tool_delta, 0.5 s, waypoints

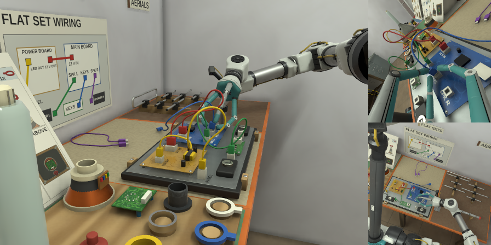R 89 236 790, -34 44 -83, -15 85 50, 20, tips 0 -8 199, 21 15 200, -13 9 201. Base. Camera 1042, 0 29 96, 100 -1 0

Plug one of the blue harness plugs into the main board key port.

R501505501499500500499t500516495i499499500m501499500 B500500500
